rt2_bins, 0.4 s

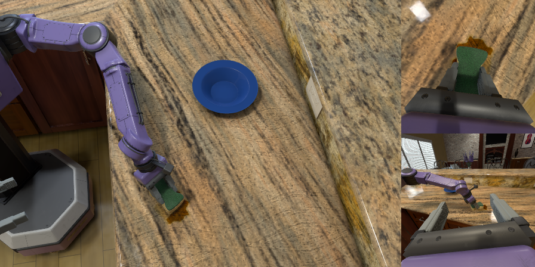R 510 -130 281, 45 89 -7, 89 -44 13, 94. L 719 162 25, 52 -9 -85, -16 -99 0, 45. Camera 1048 -184 1230, -26 42 -87, 82 57 3

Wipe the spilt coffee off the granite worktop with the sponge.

0 128 128 128 128 128 128 0 149 132 128 128 128 128 139
